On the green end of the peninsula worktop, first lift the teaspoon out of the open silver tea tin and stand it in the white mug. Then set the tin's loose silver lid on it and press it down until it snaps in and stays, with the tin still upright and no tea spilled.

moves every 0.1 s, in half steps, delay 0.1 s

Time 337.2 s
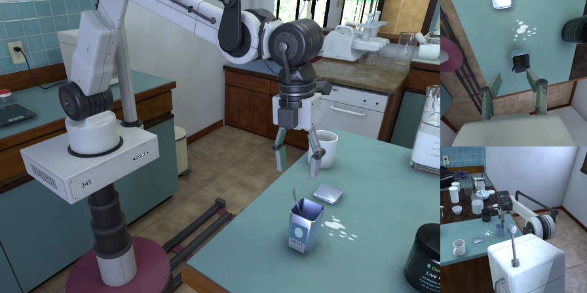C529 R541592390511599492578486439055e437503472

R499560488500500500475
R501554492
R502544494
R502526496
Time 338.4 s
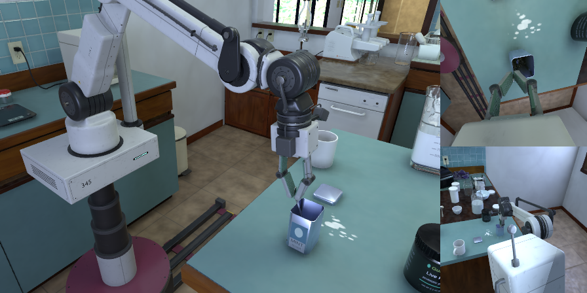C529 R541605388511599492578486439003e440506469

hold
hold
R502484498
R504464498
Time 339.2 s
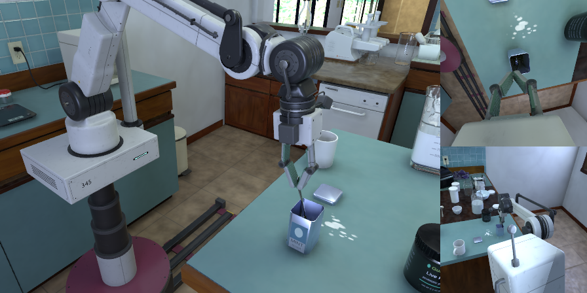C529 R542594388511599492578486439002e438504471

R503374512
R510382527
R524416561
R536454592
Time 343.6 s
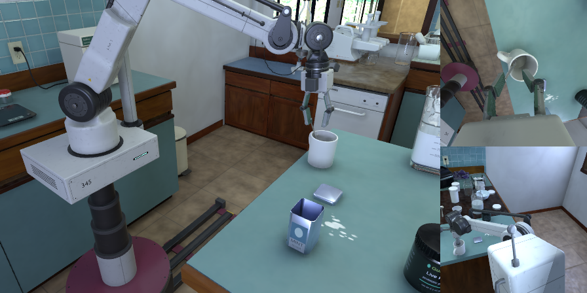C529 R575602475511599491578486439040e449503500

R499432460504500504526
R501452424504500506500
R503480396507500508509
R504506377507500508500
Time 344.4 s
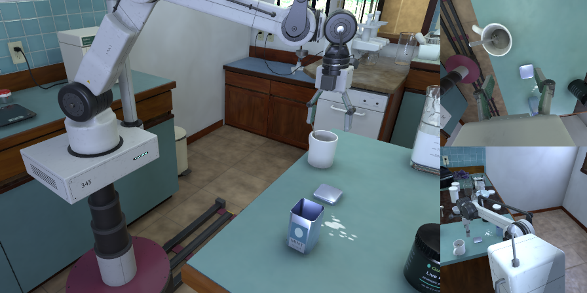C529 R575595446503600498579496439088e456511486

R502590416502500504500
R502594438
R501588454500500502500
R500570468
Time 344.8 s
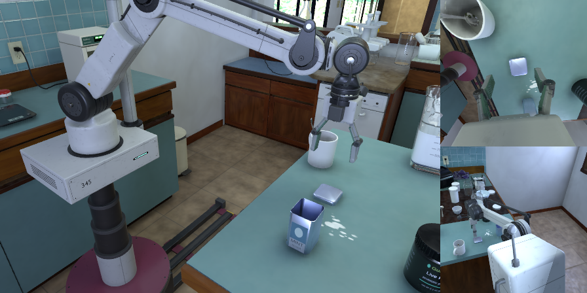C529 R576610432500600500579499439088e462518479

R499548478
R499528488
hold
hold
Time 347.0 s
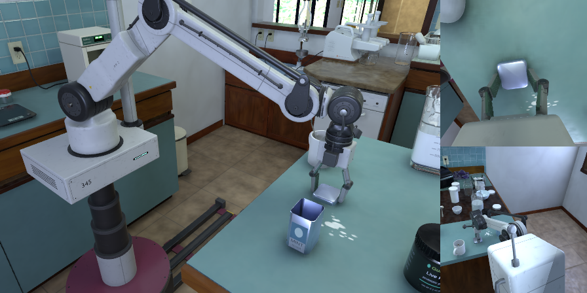C529 R574633426500600500579500439061e467525475

R500500500500500500490
R500500500500500500490
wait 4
R498482496
R493460490
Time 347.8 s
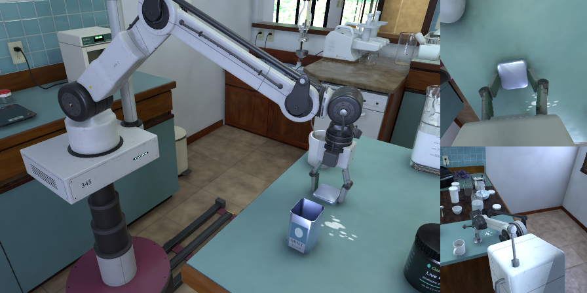C529 R574632426500600500579500439061e467525475

R489428481
R484404473
R480388463
R473386454
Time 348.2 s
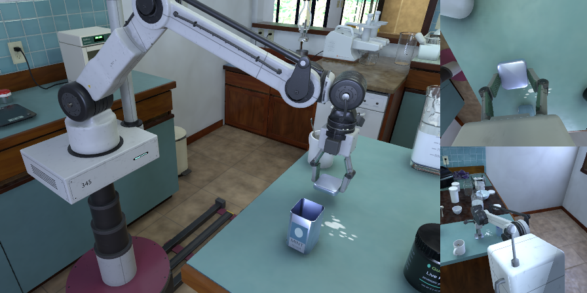C529 R572618422500600501579500439061e462520475

R462396438
R453414421
R444442406
R439466396
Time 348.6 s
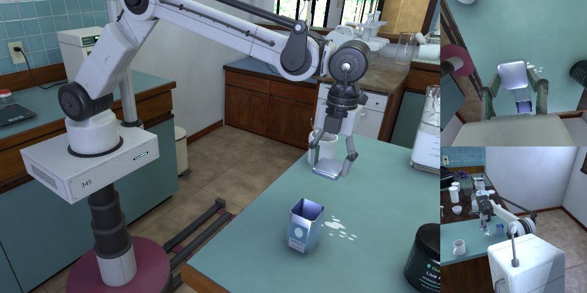C529 R565603412500600501579500439061e457516473

R441486400
R446496411
R459502433
R471504452498502502500
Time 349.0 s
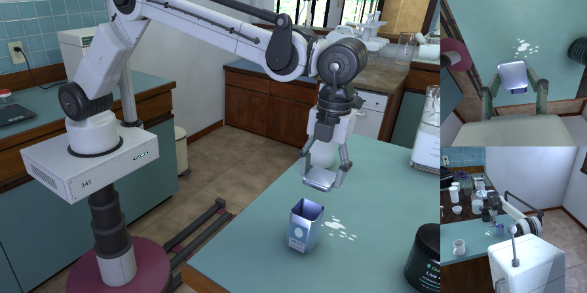C529 R555600394500600501579500439061e452516466

R484502473
hold
hold
hold
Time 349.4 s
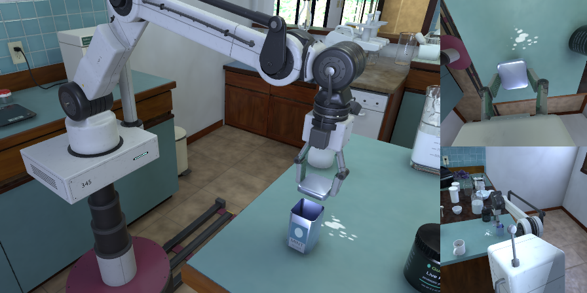C529 R553600391499600500579501439061e451516465

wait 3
R497506492500500504500
R493512482499500510500
R488518473499500516500
R486522471499500518500
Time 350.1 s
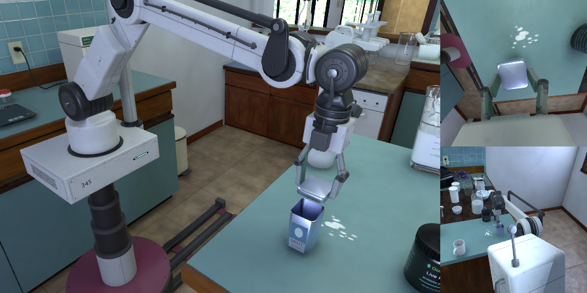C529 R552602389496600500579503439061e452517464

R486524475499500516500
R487528481499500512500
R491524487499500508500
R493520492
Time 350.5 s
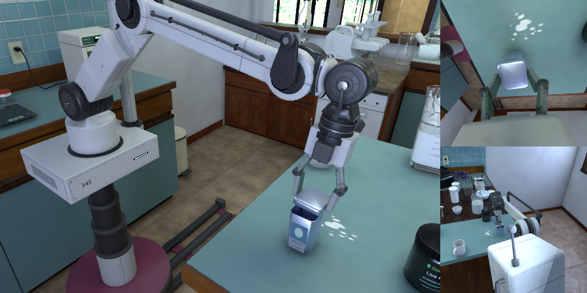C529 R550606385487599500578510439061e456523461

R496512494
R496508494
R496504494
R496502494
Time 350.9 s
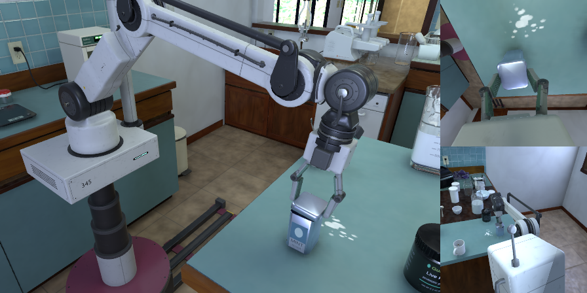C529 R549608384486599499578510438061e457524459

R494500498
R492500501500500498500
R492500503500500494500
R492502503501500488500
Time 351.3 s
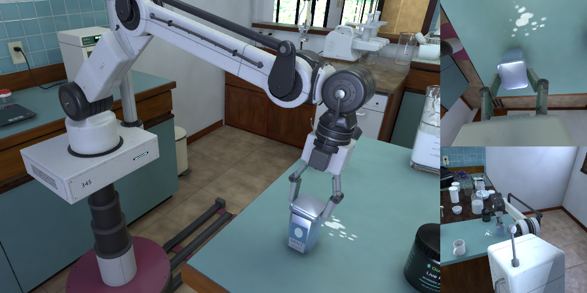C529 R548608383487599499578509438061e456523460

R494504502501500484500
R496506500501500482500
R498508500501500484500
R500508500501500488500
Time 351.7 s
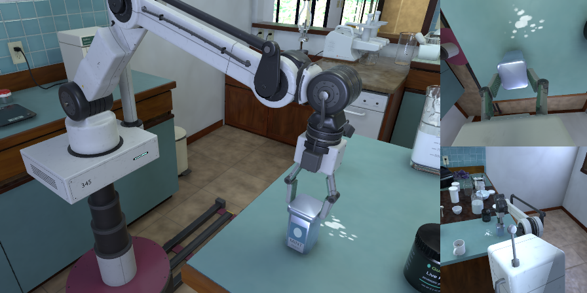C529 R547609384497600499579502439061e451518461

R500508500501500492500
R502506500
hold
hold
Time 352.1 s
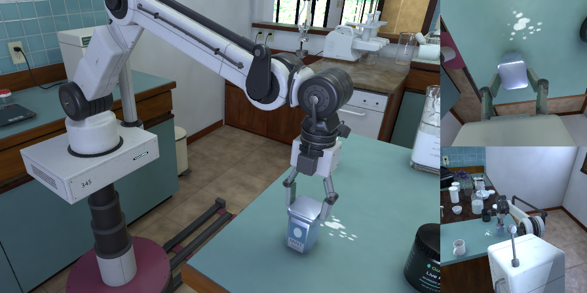C529 R547610384501600500579500439061e450517461

hold
R500504500
R500510500
R500514500
R500516500
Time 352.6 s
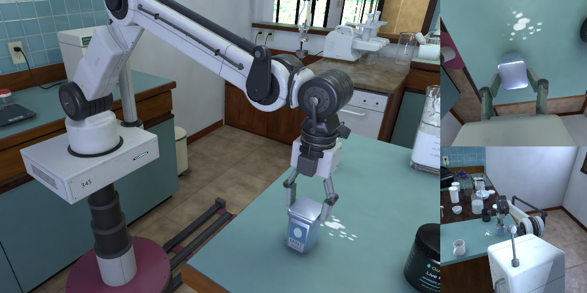C529 R547611384500600500579500439061e450518461

R500520500
R500522500
hold
hold
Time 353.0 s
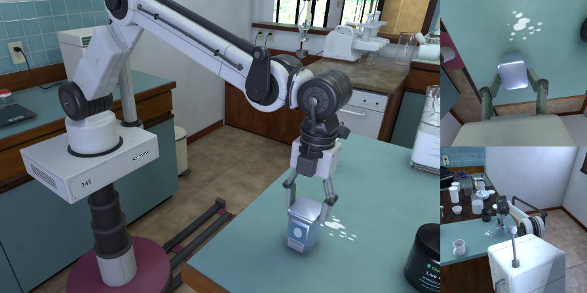C529 R547611384501600500579499439061e451518461

R500512500
R500506500
R500498500
R500494500
R500490500
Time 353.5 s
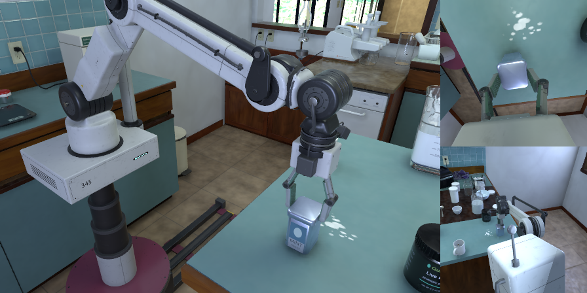C529 R547611384501600500579500439061e450518461

R500488500
hold
hold
hold
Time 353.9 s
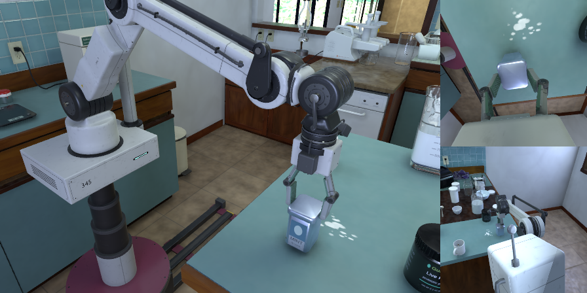C529 R547609384500600500579500439061e450517461

R500504500
R500508500
R500510500
R500508500500500500521
hold
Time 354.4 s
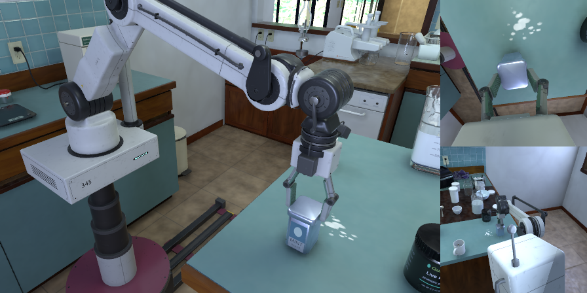C529 R547611384501600500579500439061e450518461

hold
hold
hold
hold
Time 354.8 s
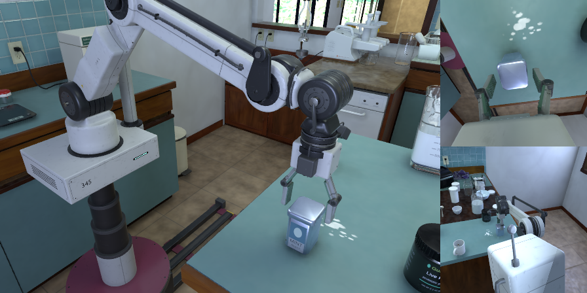C529 R547611384501600500579500439082e450518461

R500498500500500500507
R500482500
R500462500500500500521
R500432500
R500410500500500500519
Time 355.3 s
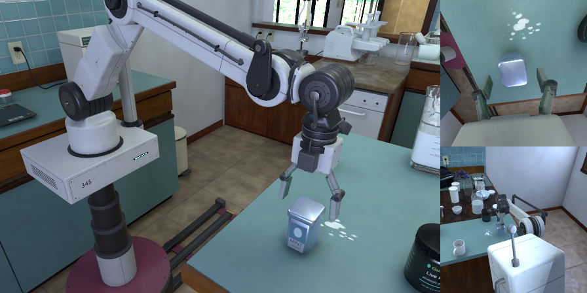C529 R547607384500600500579500439102e450517461

R500402500
R500408502500500500510
R500428500
R500448500
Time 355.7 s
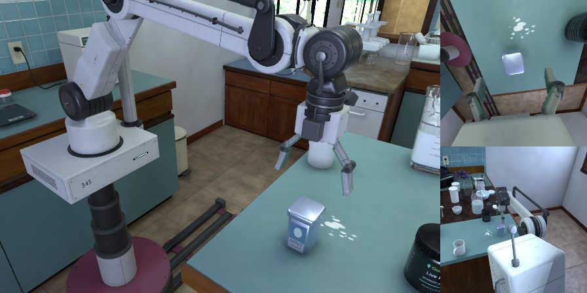C529 R547590384500600500579500439120e448514463

R500472500
hold
R500498500
R500500500
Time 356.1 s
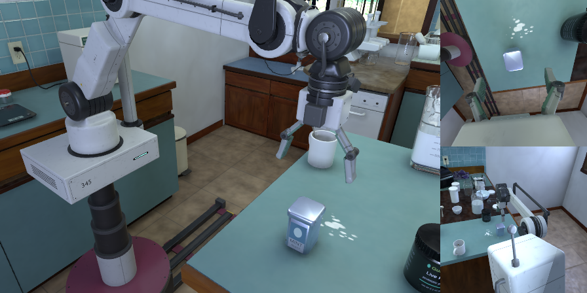C529 R547586384500600500579500439120e447514464

hold
hold
hold
hold
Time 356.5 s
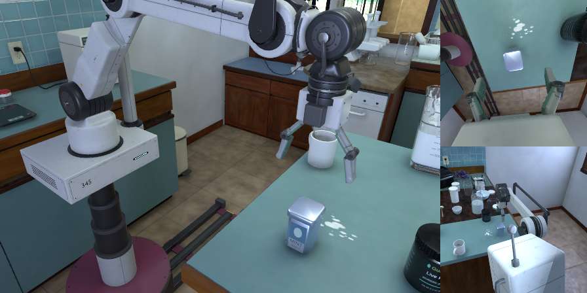C529 R547586384500600500579500439120e447514464

hold
hold
hold
hold
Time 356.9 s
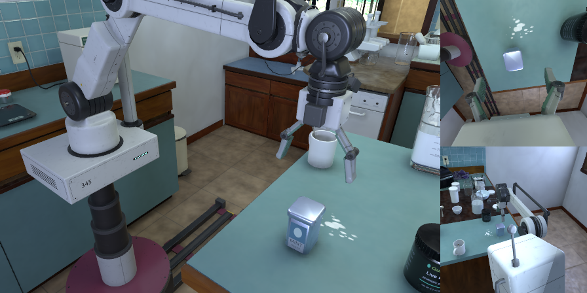C529 R547586384500600500579500439120e447514464

done
